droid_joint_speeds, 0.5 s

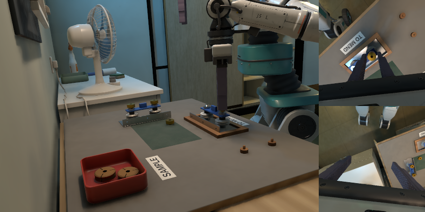R joints 131 10 -94 84 -50 97 -104, 372 7 353, 0 0 -100, 0 100 0, 128. L joints -45 62 56 130 79 -108 14, 246 464 88, 0 0 -100, 2 100 0, 35. Torso joints 315. Base. Camera 295 1189 273, 17 -95 -24, -98 -16 -8

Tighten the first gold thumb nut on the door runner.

[0.00, 0.00, 0.00, 0.00, 0.00, 0.00, 0.00, 0.00, 0.01, -0.01, -0.01, 0.00, -0.01, -0.01, 2.08, 0.73, 0.001, 0.000, 0.000, 0.000]
